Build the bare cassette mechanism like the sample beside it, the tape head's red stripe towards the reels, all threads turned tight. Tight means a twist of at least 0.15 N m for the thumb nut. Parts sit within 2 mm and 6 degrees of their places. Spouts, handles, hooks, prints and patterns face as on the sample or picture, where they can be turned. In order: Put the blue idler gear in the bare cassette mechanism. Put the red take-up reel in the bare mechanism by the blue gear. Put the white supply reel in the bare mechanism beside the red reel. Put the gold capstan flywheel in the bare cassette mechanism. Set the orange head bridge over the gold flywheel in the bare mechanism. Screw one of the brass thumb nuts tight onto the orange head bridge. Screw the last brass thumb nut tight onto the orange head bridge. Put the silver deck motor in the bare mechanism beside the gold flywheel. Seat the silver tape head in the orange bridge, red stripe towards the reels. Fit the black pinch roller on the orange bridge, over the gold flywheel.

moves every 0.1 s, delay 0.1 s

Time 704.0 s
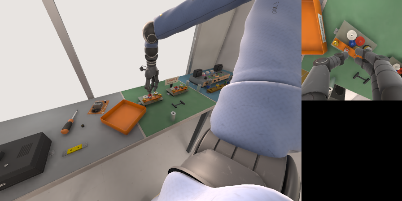C537 R501596407500600500551500586016t500480677i515518678m485519678e594468363 E460537

hold
Ri500501500
Rt500490503i500511503m500509503
Rt500468507i500530506m500533506
Rt500447504i500553504m500547504
Rt500442496i500555498m500558496
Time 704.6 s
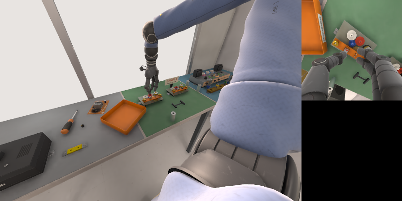C537 R501596407500600500551500586041t500467681i515531682m485531682e594468363 E460537

Rt500463494i500541494
Rt500481495i500522494m500523494
Rt500491497
hold
B500500501
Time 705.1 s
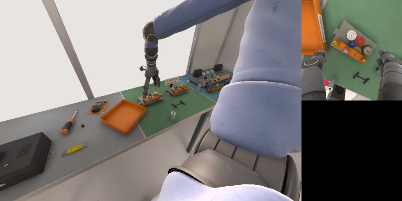C537 R501596407500600500551500586152t500410677i515589679m485589678e594468363 E460537

Rt500500499 B500500510
Rt500501500 B500500526
B500500543
B500500555
B500500562
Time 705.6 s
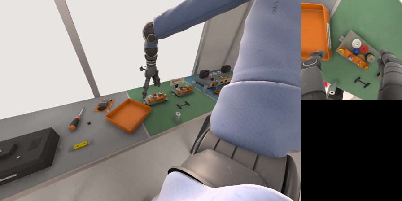C537 R501596407500600500551500586152t500408676i515590678m485590678e594468363 E460537

B500500562
B500500556
B500500544
B500500528
hold
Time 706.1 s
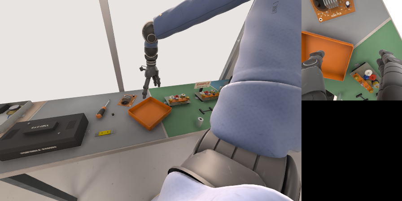C537 R502596407500600500551500586152t500408676i515590678m485590678e594467363 E460537

hold
hold
hold
hold
R495499496500506500500t500507500i500493500m500493500
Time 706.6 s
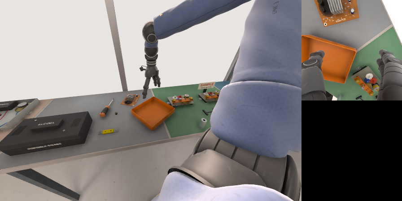C537 R501596407500600500551500586152t500408676i515590678m485590678e594468363 E460537

R490499493500512500500t500513500i500488500m500488500
R484500489500518500500t500512500i500489500m500489500
R479500487501522500500t500509500i500490500m500489500
R477500487501524500500t500506500i500489500m500489500
R478501486500525501500t500506500i500489500m500489500
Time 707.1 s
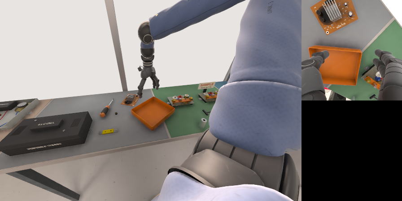C537 R495596404501600501571499571131t500422677i515576679m485576678e589467365 E460537

R478501486500525501500t500506500i500490500m500489500
R479501486500525501500t500507500i500489500m500489500
R478501487500524501500t500507500i500489500m500489500e486505510
R478501487500524501500t500508500i500489500m500489500e485506511
R478501487500525500500t500509500i500489500m500489500e484504510
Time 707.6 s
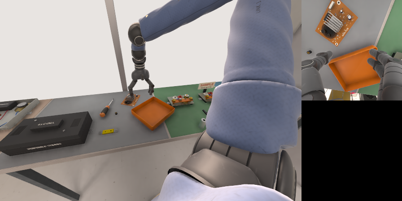C537 R483597397500600500595500532103t500433677i515559679m485558678e581467369 E460537

R478501486500525500500t500509500i500489497m500488495e487511514
R478501486500525501500t500509499i500488491m500488489e490519518
R478501487500525501500t500509500i500488486m500487483e489515516
R478501487500525501500t500509499i500488485m500489487
R477501486500524501500t500512491i500489490m500490493
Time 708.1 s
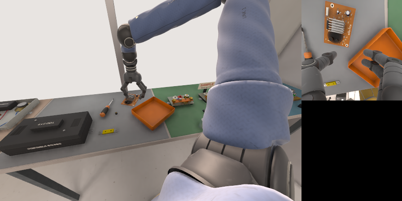C537 R472599391500600500599500485069t500446677i515539670m485538667e572471375 E460537

R478501486500524500500t500512487i500490496m500490498e482507510
R478501486500525500500t500512484i500490499m500488499e485518517
R478503487500525501500t500510490i500490500m500495500e485518516
R479504487500525501500t500508495i500495500m500495500e482510510
R478503486500524500500t500506499i500496500m500497500e479504507
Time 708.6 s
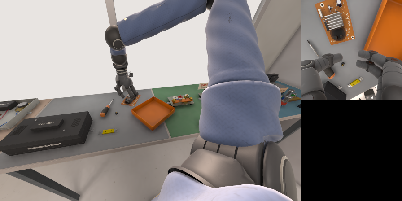C537 R460600384500600500582500443034t500466660i515523660m485522660e562475381 E460537

R478504486501524500500t500505500e478505507
R479506487501525501500t500506500
R480508488500525501500t500507500
R481510488500525501500
R482513488500525500500t500501500i500499500
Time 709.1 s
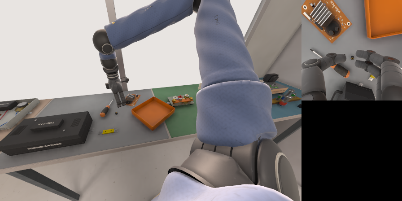C537 R449604378500600500548500412021t500475659i515519660m485519660e550477384 E460537

R485516490500524500500t500501499i500498499m500498499e483513510
R489517493500523501500i500499500m500499500e487517511
R495515496500517501500t500502499i500499499m500498499e494515510
R498510498500511501500t500502501i500501501m500501501
R499504498
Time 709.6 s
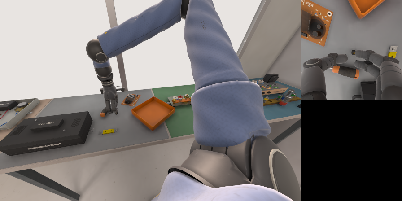C537 R442612374501600500508500400017t500478658i515518660m485518659e541482387 E460537

R500502498500502500500
Ri500501500
hold
hold
R501503498
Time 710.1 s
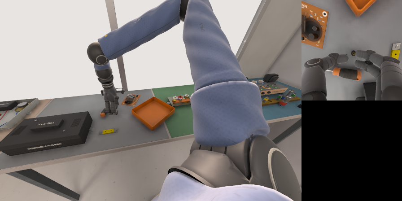C537 R442614374500600500503500400017t500480659i515519660m485519660e540483388 E460537

R501509496
R501514496
R501515498
R501512498
R500507498
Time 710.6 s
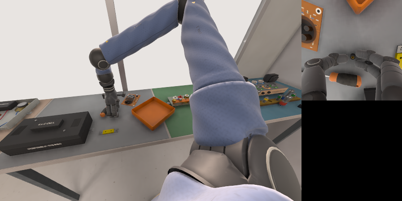C537 R442621373500600500503500400017t500480659i515519660m485519660e538485390 E460537

hold
R500500499
Rt500504500i500496500m500496500
R500499499t500505500i500495500m500495500
Ri500495500m500495500
Rt500504500i500495500m500495500
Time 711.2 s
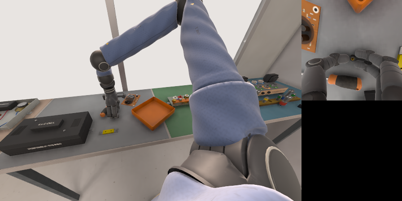C537 R442622373500600500503500400011t500483659i515516660m485516660e538486390 E460537

Rt500503500i500495500m500495500
Rt500503500i500495500m500495500
Rt500499500i500495500m500501500
Rt500500499i500500499m500500499
Rt500501498i500500499m500499499
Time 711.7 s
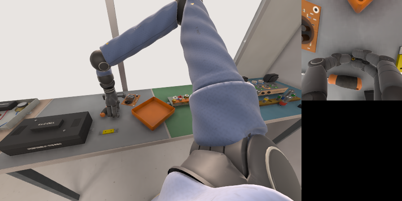C537 R442622373500600500503500400002t500486659i515510660m485511660e538486390 E460537

Rt500502499
Rm500498500
hold
hold
hold
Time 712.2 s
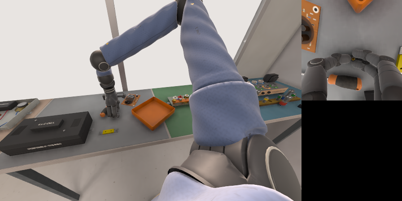C537 R442622373500600500503500400002t500486658i515511660m485511660e538486390 E460537

hold
R499499499
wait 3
R500496498
R500493498
R500487498e506499499
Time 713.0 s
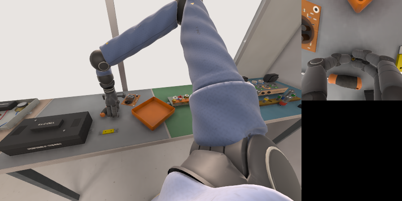C537 R442621373500600500503500400002t500486658i515511660m485511660e538486390 E460537

R501481499e509496498
R507471501500502500500e517490494
R515463502500506500500e527487492
R531463504500516500500e543492493
R545468508500526500500e557499494
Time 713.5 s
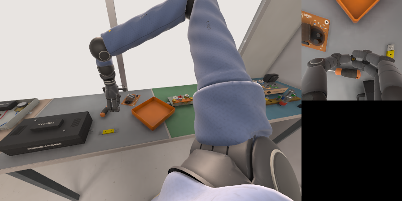C537 R447608374500600500496500400002t500486658i515511660m485511660e546481387 E460537

R556479510500535500500e564508495
R561489511500542499500e565516496
R562495512500545499500e566522496
R562498512500545499500e566527494
R564499511500545499500e566531491
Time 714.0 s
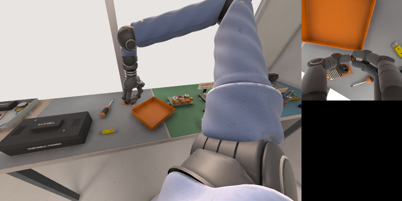C537 R477600380499600500432499426002t500486658i515511660m485511660e580486384 E460537

R562499510501544498500e563535490
R551499509501537498500e550531490
R539500507500528498500
R532499505500524498500
R532499505500523499500e529511486
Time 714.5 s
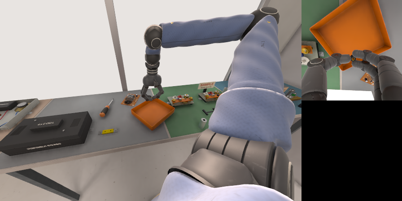C537 R504600385499600500401499484002t500486658i515511660m485511660e609502378 E460537

R531499505501522499500e528503482
R529498504501521499500e525500481
R528499504500520499500e523500481
R528498504500519499500e523500481
R528498504501519499500e522501481
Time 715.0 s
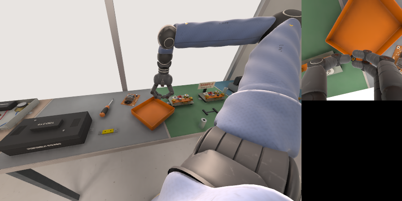C537 R519600388499600500403499523002t500486658i515511660m485511660e624505369 E460537

R527498504501519499500e522501481
R526498504500519499500t500501500m500498499e521500481
R526498504500519499500e520500481
R527499504501519499500e519498479
R528499504501520499500e518493476
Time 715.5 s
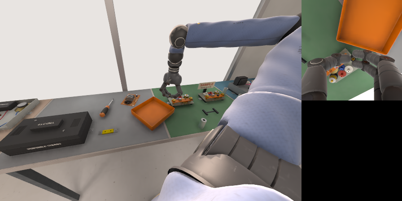C537 R534600391499600500417500555002t500486659i515511660m485511660e635504359 E460537

R530499504500521499500e516486473
R531499504500522500500e513478468
R532499505501523500500e509469464
R536501506501526500500e502459460
R538503506501528499500e497455460
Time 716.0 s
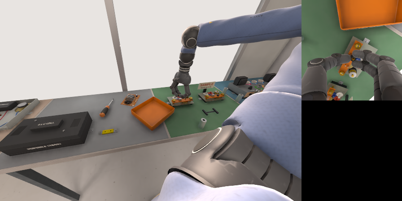C537 R550601394500600500446500584002t500486659i515511660m485511660e642494343 E460537

R534505505501525500500e496467469
R525507504501519500500e502487483
R515508502501512500500e505502495
R506507500500507500500e504506501
R501503499
